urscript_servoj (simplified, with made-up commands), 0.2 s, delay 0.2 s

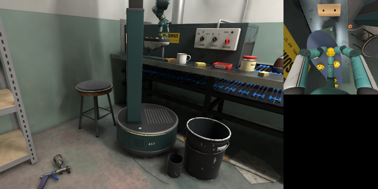R joints -87 7 89 -40 -93 -95, 164 340 883, -1 1 -100, -100 2 1, 23, tips 0 -20 151, 17 10 152, -17 10 151. Torso joints 823. Base. Camera -197 -1219 910, 11 93 -35, 99 -11 3
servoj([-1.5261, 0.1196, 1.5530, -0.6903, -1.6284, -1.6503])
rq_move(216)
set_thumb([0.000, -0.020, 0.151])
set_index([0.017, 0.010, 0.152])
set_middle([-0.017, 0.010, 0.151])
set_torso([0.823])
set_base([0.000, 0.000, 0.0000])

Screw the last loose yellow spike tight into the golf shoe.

servoj([-1.5265, 0.1651, 1.4987, -0.6956, -1.7549, -1.4963])
rq_move(208)
set_thumb([0.000, -0.022, 0.151])
set_index([0.018, 0.010, 0.152])
set_middle([-0.018, 0.011, 0.152])
set_base([0.000, 0.000, -0.0002])
